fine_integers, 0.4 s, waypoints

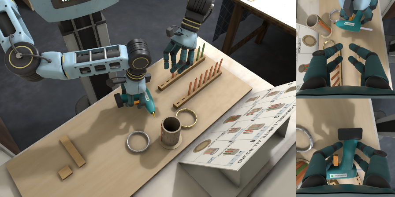R 422 32 76, -6 -16 -98, -99 12 4, 29, tips 19 -15 130, 19 31 131, -19 27 131, -19 -33 130. L 422 198 159, 29 -52 -80, -96 -20 -22, 13, tips 19 15 131, 19 -14 131, -19 -15 131, -19 15 131. Base. Camera 893 -107 777, -52 23 -82, 43 90 -3
42150,3232,7561,19821,-22300,1216,2920,1913,-1460,13041,1857,3080,13112,-1857,2744,13121,-1857,-3339,13048,42164,19800,15891,21038,-18396,8744,1315,1858,1506,13112,1857,-1429,13115,-1857,-1496,13125,-1857,1474,13084,0,0,0

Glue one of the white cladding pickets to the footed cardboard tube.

45635,6588,7926,19893,-22385,1334,1369,1879,-891,12875,1757,2443,13010,-1857,2106,12995,-1957,-2800,12970,37153,24235,15660,21560,-16492,6453,1362,1858,1518,13151,1857,-1487,13134,-1857,-1557,13144,-1857,1521,13100,-11,7,-1
